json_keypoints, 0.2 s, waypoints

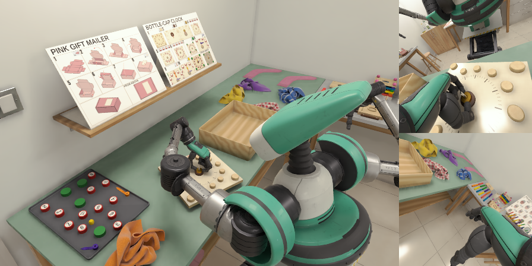R 224 -588 206, 1 2 -100, 65 -76 -1, 96, tips 15 -12 123, 21 106 124, 4 106 125, -13 107 122, -28 104 102. L 523 19 40, -12 16 -98, 84 55 -1, 12, tips 19 -28 107, 17 -65 108, 7 -45 63, -10 -42 56, -22 -41 51. Base. Camera -158 595 824, 64 -54 -55, -64 -77 1
{"right": {"points": [222.8, -589.9, 326.4, 186.2, -543.7, 206.9, 261.6, -631.8, 206.0], "thumb": [15.0, -12.0, 123.1], "index": [21.1, 105.7, 124.2], "middle": [4.0, 106.3, 125.3], "ring": [-12.5, 106.7, 121.6], "little": [-28.1, 104.4, 102.2]}, "left": {"points": [537.3, -0.1, 157.1, 536.0, 27.8, 39.3, 509.4, 10.4, 39.8], "thumb": [18.5, -28.2, 106.7], "index": [17.4, -64.6, 108.2], "middle": [6.5, -45.3, 62.9], "ring": [-10.4, -42.3, 55.9], "little": [-21.9, -41.4, 51.2]}, "base": [0.0, 0.0, 0.000]}

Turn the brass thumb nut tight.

{"right": {"points": [222.0, -589.5, 326.8, 185.5, -543.2, 207.3, 261.0, -631.3, 206.4], "thumb": [14.9, -12.0, 123.1]}, "left": {"points": [532.1, -3.6, 158.4, 531.9, 23.6, 41.2, 513.3, 16.2, 41.2], "thumb": [17.9, -34.4, 103.6], "index": [18.8, -57.7, 104.7], "middle": [6.6, -44.5, 62.6], "ring": [-10.6, -42.6, 55.5], "little": [-21.5, -41.4, 51.2]}}
